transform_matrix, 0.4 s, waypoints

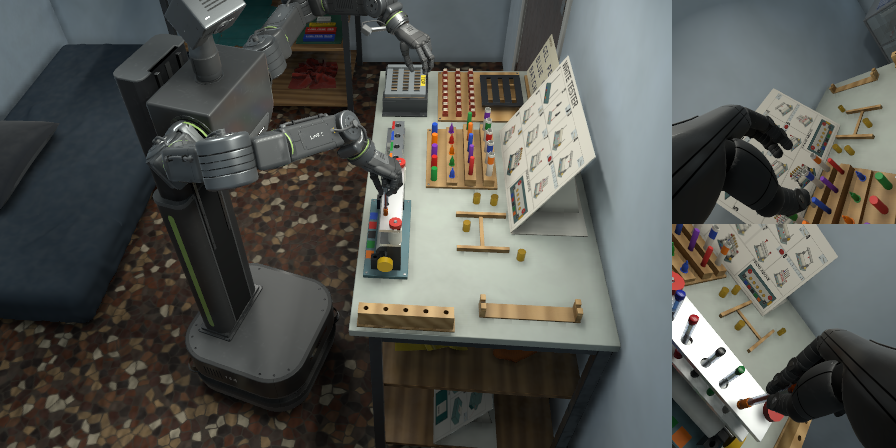R 488 -35 237, 1 -9 -100, 90 43 -3, 0, tips 12 31 105, 19 41 105, 5 47 105, -8 34 51, -18 34 46. L 439 375 293, 31 -15 -94, -85 40 -34, 41, tips 12 -13 104, 20 -66 105, 5 -66 105, -8 -34 55, -18 -33 50. Base. Camera 831 -978 1190, -31 62 -72, 92 38 -7
right matrix: -0.434 0.901 0.008 0.488 0.897 0.433 -0.088 -0.035 -0.083 -0.031 -0.996 0.237; gripper: 0.000; thumb: 0.012 0.031 0.105; index: 0.019 0.041 0.105; middle: 0.005 0.047 0.105; ring: -0.008 0.034 0.051; little: -0.018 0.034 0.046
left matrix: -0.422 -0.852 0.309 0.439 -0.907 0.396 -0.146 0.375 0.002 -0.341 -0.940 0.293; gripper: 0.041; thumb: 0.012 -0.013 0.104; index: 0.020 -0.066 0.105; middle: 0.005 -0.066 0.105; ring: -0.008 -0.034 0.055; little: -0.018 -0.033 0.050
base: 0.000 0.000 0.000

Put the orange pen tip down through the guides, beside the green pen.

right matrix: -0.435 0.900 0.009 0.488 0.898 0.434 -0.073 -0.037 -0.070 -0.024 -0.997 0.193; thumb: 0.013 0.037 0.103; index: 0.020 0.043 0.105; middle: 0.005 0.044 0.104
left matrix: -0.422 -0.852 0.309 0.438 -0.907 0.396 -0.145 0.375 0.001 -0.341 -0.940 0.293; thumb: 0.012 -0.012 0.105; index: 0.021 -0.067 0.105
